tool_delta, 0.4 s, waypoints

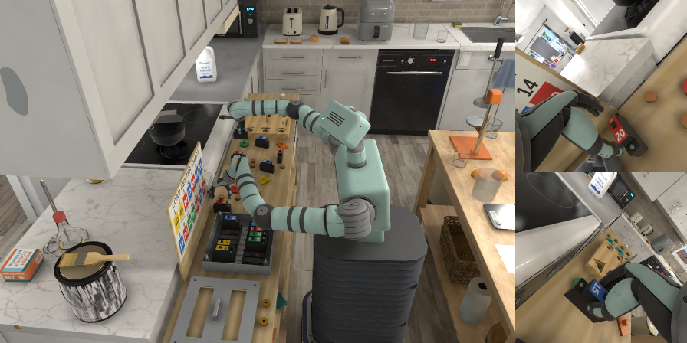R -131 1033 1801, 0 100 0, 20 0 98, 20, tips 12 23 104, 17 55 105, 3 55 105. L -203 1081 1324, 0 100 -1, 99 0 -15, 61, tips 13 -3 104, 18 -76 105, 4 -76 105. Base. Camera 2012, -2 58 81, 100 4 0

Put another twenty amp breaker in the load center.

R500499499500500500486t502518494i500487496m500495498 L502499509501501500501t500501500i500500500m499500500 B500500500
